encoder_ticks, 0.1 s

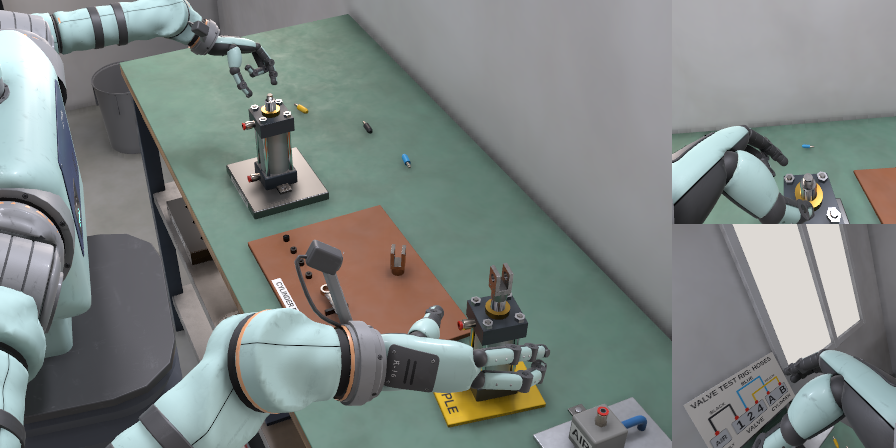R joints -26 77 43 129 70 -52 124, 410 -418 491, 72 57 -39, 63 -77 4, 81, tips 13 -10 103, 18 89 104, 3 90 105. L joints -21 64 18 94 105 -47 32, 374 533 213, 30 -55 -78, -87 -49 0, 30, tips 12 -10 104, 13 -67 105, 6 -37 62. Torso joints 426. Base. Camera 161 -938 1066, 18 76 -62, 97 -25 -3
1754,2927,2534,3520,2842,1458,3458,81,13,-10,103,18,89,104,3,90,105,1805,2781,2247,3116,3238,1511,2415,30,12,-10,104,13,-67,105,6,-37,62,426,0,0,2048

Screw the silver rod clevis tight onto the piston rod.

1754,2927,2533,3519,2842,1458,3458,81,13,-10,103,18,89,104,3,90,105,1789,2798,2274,3119,3266,1495,2418,28,12,-12,104,13,-67,105,6,-37,62,426,0,0,2048
